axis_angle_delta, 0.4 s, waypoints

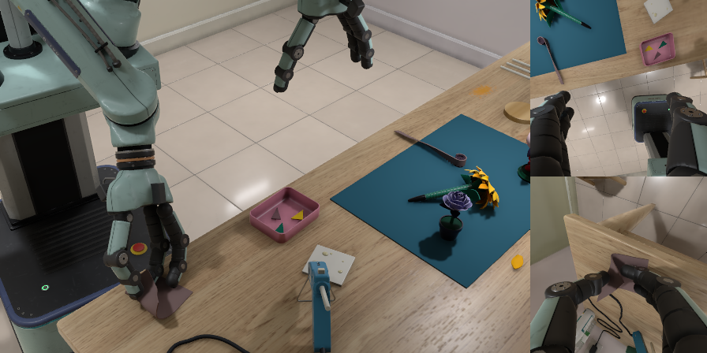R 749 -39 31, 52 -23 -82, -29 86 -42, 29, tips 0 -26 178, 15 12 178, -15 38 178. L 629 383 229, 0 0 -100, 0 -100 0, 152, tips 0 92 177, 15 -91 178, -15 -91 178. Camera 1375 -238 745, -65 43 -62, 55 84 1

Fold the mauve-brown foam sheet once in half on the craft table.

right position: 0.1 0.0 -0.1; rotation: 0.09 0.29 -0.95 0.2; gripper: 2.2; thumb: 0.0 0.8 -0.2; index: 0.0 0.0 0.0; middle: 0.0 0.1 0.0
left position: 0.0 0.0 0.0
